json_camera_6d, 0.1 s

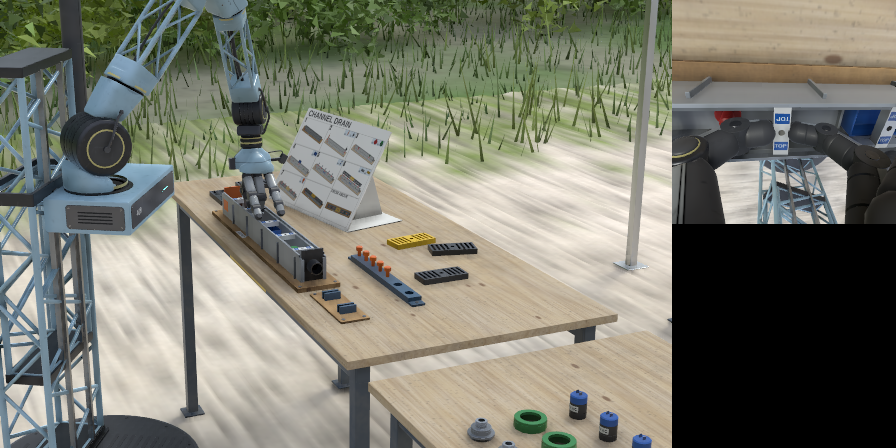R -220 -34 3006, 4 98 18, 38 15 -91, 11, tips 0 -21 157, 30 126 155, 0 14 160, -30 122 159. Base. Camera 925, 0 -96 -30
{"arm": {"position": [-0.220, -0.034, 3.006], "rotation": [0.923, -0.108, 0.370, 0.383, 0.154, -0.911], "gripper": 0.011, "thumb": [0.000, -0.021, 0.157], "index": [0.030, 0.126, 0.155], "middle": [0.000, 0.014, 0.160], "ring": [-0.030, 0.122, 0.159]}, "base": [0.000, 0.000, 0.000]}

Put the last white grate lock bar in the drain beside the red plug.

{"arm": {"position": [-0.220, -0.032, 3.006], "rotation": [0.923, -0.108, 0.369, 0.382, 0.162, -0.910], "gripper": 0.000, "thumb": [0.000, -0.016, 0.156], "index": [0.030, 0.126, 0.156], "middle": [0.000, 0.006, 0.157], "ring": [-0.030, 0.126, 0.155]}, "base": [0.000, 0.000, 0.000]}
